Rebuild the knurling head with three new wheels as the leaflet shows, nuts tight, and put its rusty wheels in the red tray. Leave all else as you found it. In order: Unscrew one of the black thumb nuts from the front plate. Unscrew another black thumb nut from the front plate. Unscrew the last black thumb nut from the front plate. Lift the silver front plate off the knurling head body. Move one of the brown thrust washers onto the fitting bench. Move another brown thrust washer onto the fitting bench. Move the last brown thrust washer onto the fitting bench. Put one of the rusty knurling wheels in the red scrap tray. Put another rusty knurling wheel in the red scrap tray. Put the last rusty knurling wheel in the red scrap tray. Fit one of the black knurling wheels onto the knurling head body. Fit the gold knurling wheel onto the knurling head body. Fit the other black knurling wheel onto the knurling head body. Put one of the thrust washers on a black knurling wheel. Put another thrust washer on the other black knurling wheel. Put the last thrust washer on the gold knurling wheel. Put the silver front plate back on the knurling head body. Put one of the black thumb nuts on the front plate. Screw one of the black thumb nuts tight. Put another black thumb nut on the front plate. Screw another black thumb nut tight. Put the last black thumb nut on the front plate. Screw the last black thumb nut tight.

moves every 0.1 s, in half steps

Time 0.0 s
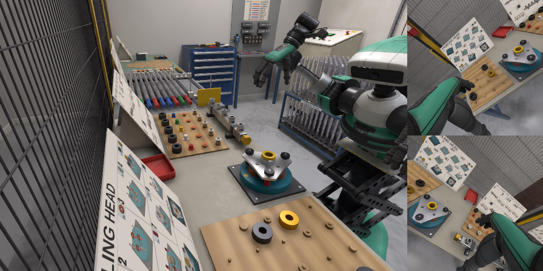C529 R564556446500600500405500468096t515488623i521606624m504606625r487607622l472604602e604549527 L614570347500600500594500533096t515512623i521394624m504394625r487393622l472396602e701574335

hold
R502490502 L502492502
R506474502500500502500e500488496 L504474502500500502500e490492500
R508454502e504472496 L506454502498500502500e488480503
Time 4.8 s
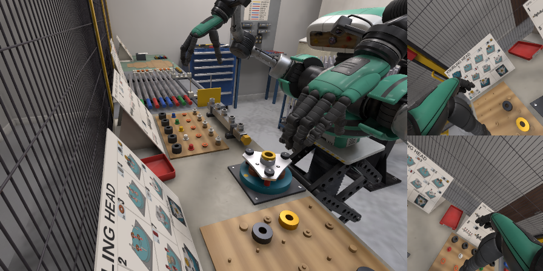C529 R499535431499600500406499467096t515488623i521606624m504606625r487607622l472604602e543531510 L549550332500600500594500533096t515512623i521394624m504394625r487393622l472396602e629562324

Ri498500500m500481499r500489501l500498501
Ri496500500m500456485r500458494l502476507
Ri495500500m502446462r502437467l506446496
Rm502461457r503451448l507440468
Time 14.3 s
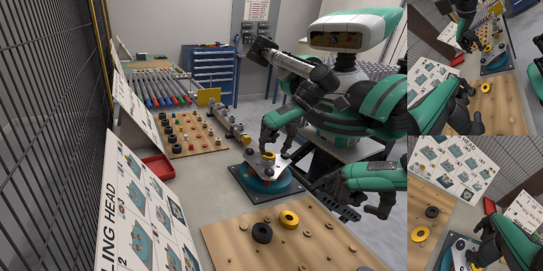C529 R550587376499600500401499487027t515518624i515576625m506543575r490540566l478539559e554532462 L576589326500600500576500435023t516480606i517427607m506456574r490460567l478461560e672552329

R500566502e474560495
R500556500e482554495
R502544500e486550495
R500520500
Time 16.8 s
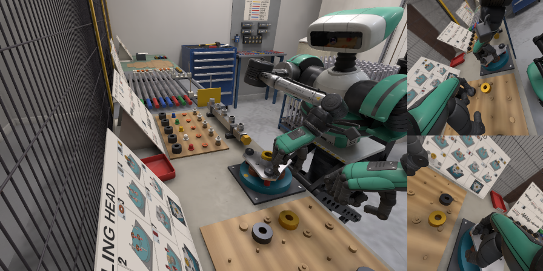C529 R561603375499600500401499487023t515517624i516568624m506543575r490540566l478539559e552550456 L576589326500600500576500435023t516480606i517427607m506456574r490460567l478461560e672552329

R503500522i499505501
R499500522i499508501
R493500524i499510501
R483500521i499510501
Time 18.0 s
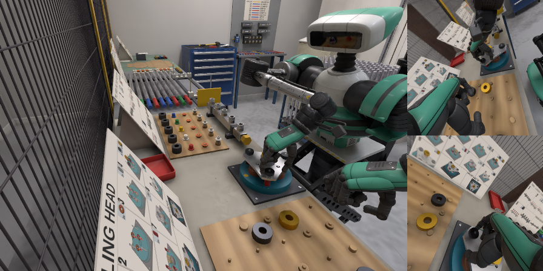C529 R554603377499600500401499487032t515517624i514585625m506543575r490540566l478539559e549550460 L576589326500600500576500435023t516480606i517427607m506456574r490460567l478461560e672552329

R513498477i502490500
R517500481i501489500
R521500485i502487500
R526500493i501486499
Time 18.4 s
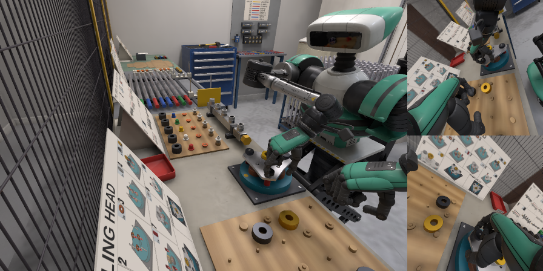C529 R556603373499600500401499487031t515517624i515584626m506543575r490540566l478539559e551551456 L576589326500600500576500435023t516480606i517427607m506456574r490460567l478461560e672552329

R526500501i501485499e506492496
R523500511i500486498
R515498517
R507498522i499499500
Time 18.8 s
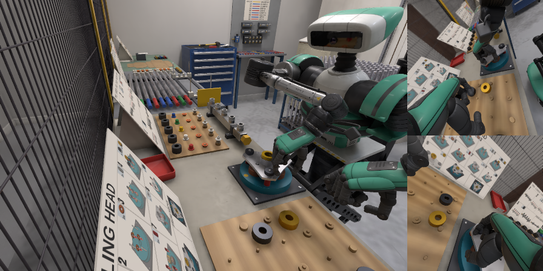C529 R561603375499600500401499487023t515517624i516568624m506543575r490540566l478539559e552550456 L576589326500600500576500435023t516480606i517427607m506456574r490460567l478461560e672551329

R503498522i499506501
R497500524i499508501
R491500524i499510501
R483502523i499510501
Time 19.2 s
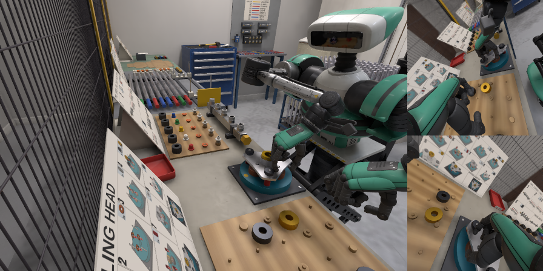C529 R561602379499600500401499486024t515518624i516570624m506543575r490540566l478539559e549550459 L576589326500600500576500435023t516480606i517427607m506456574r490460567l478461560e672551329

R477502517i498511501
R470502509i498512501
R470502499i498513501
R473502489i499513501
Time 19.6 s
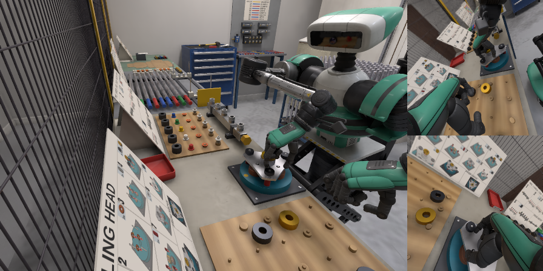C529 R556602381499600500401499487028t515518624i514578625m506543575r490540566l478539559e547550463 L576589327500600500576500435023t516480606i517427607m506456574r490460567l478461560e672551329

R481502481i500509500
R493500478i501504500
R505498478i501496500
R511498477i501493500
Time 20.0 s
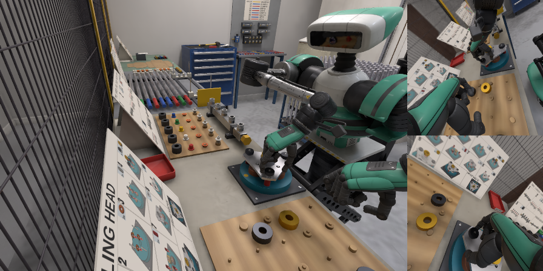C529 R554603378499600500401499487032t515517624i514585625m506543575r490540566l478539559e548550460 L576589326500600500576500435023t516480606i517427607m506456574r490460567l478461560e672551329

R513498475i501490500
R517500479i502488500
R521500485i502486499
R526500495i502485499
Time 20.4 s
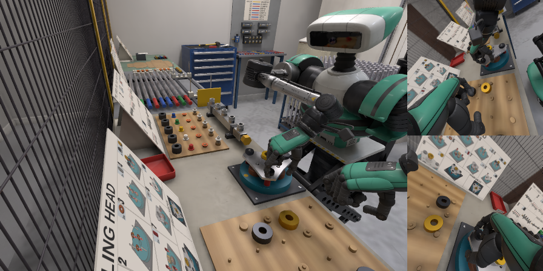C529 R557603373499600500401499487030t515517624i516582626m506543575r490540566l478539559e551551456 L576589326500600500576500435023t516480606i517427607m506456574r490460567l478461560e672551329

R526498503i501485499
R523498511i499487499
R515498517e498492504
R507500520i499501500
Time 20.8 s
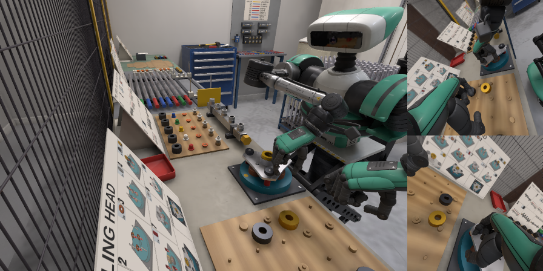C529 R561602375499600500401499487023t515517624i516568625m506543575r490540566l478539559e552550456 L576589326500600500576500435023t516480606i517427607m506456574r490460567l478461560e672551329

R503500522i499506500
R497500524i499508501
R491500524i499509501
R483500523i499510501
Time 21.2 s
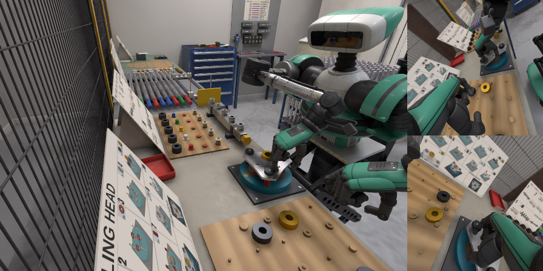C529 R561602379499600500401499486024t515518624i516570625m506543575r490540566l478539559e549550459 L576589326500600500576500435023t516480606i517427607m506456574r490460567l478461560e672551329

R475500517i498511501
R470502509i498512501
R468502499i498514501
R473502489i499514500
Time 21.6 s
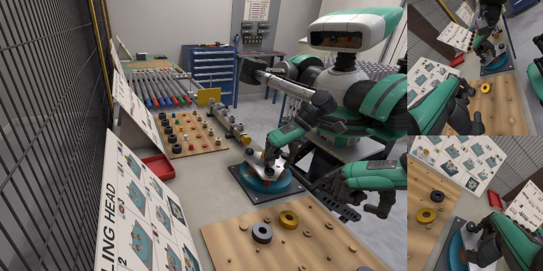C529 R557602381499600500401499487027t515518624i514575625m506543575r490540566l478539559e547550462 L576589327500600500576500435023t516480606i517427607m506456574r490460567l478461560e672551329

R481500483i500510500
R493500478i501503500
R503498480i501496500
R505498486i501492500
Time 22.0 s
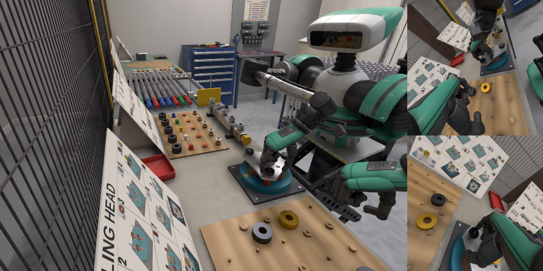C529 R554602377499600500401499487032t515517624i514585625m506543575r490540566l478539559e548550460 L576589326500600500576500435023t516480606i517427607m506456574r490460567l478461560e672551329

Ri502490500
Ri502489500
Ri502488499
Ri502487499
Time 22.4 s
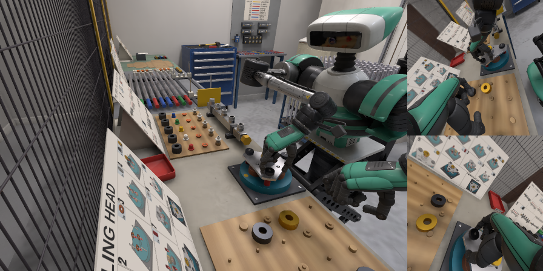C529 R554602377499600500401499487031t515517624i514583625m506543575r490540566l478539559e549550460 L576589326500600500576500435023t516480606i517427607m506456574r490460567l478461560e672551329

Ri502486499
Ri502485499
Ri502484499
R512500493
R517500485i502483498
R523500481i502483498
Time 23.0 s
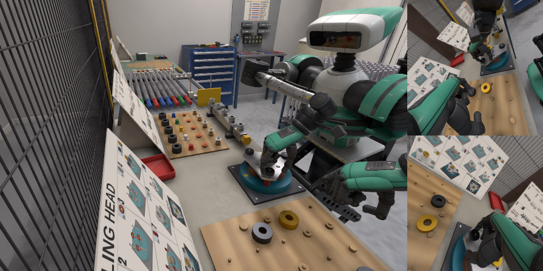C529 R554602376499600500401499488030t515517624i514582626m506543575r490540566l478539559e550551459 L576589326500600500576500435023t516480606i517427607m506456574r490460567l478461560e672551329

R527500483i503481498
R530500491i502480497
R530500501i501481497
R523498511e502492500
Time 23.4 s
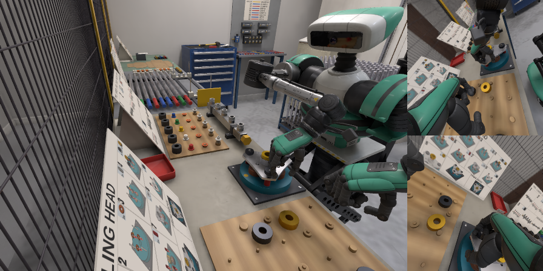C529 R558603373499600500401499487023t515517624i517567624m506543575r490540566l478539559e552551456 L576589326500600500576500436023t516480606i517427607m506456574r490460567l478461560e672551329

R515498513i499505501
R507500518i498512502
R505500520i498512502
R499498524i499509501
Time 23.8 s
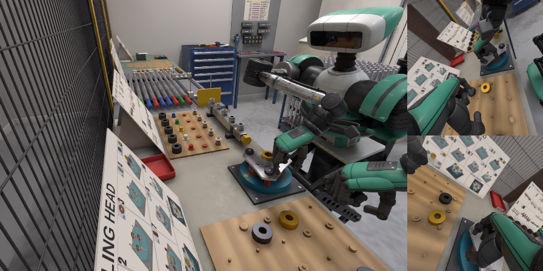C529 R561602376499600500401499486024t515518624i516569625m506543575r490540566l478539559e551550457 L576589326500600500576500435023t516480606i517427607m506456574r490460567l478461560e672551329

R493500526i498509501
R485500525i498510501
R477500519i498511501
R470500511i498512500
